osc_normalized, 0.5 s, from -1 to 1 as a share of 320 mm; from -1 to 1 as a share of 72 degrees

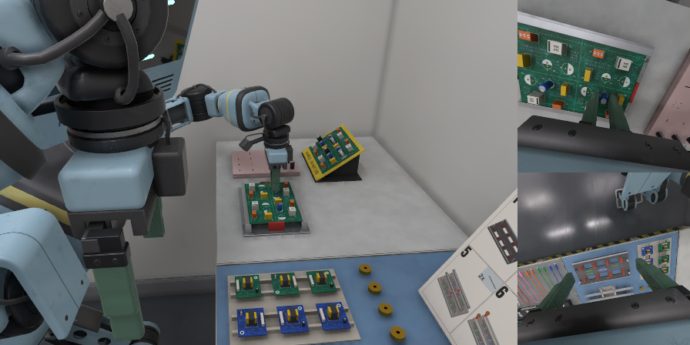R 317 -385 347, 0 0 -100, 0 100 0, 110. L 528 268 49, 1 0 -100, 0 100 0, 18. Base. Camera 392 -643 570, 9 88 -47, 100 -10 1

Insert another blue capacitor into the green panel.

[0.000, 0.000, 0.000, 0.000, 0.000, 0.000, -1.00, 0.006, 0.053, 0.086, 0.000, -0.001, 0.172, 0.58, 0.000, 0.000, 0.000]
